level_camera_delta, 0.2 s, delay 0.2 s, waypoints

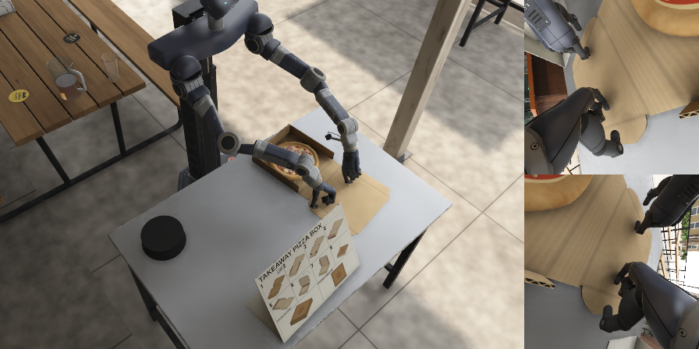R 305 1528 1034, 3 83 -55, 85 27 45, 28, tips 16 17 107, 16 76 107, 6 43 72, -10 40 64, -22 39 58. L 463 1526 1207, 55 83 2, 37 -27 89, 27, tips 16 -18 107, 16 -75 108, 6 -43 73, -10 -40 62, -22 -39 57. Base. Camera 2389, 3 79 62, 100 -4 0

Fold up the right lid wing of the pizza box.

R504494504503500494499t500500500i500500500m500500502r500500502l500500501 L496494496493500503501t499500500i500499500m500500501r500500502l500500502 B500500500
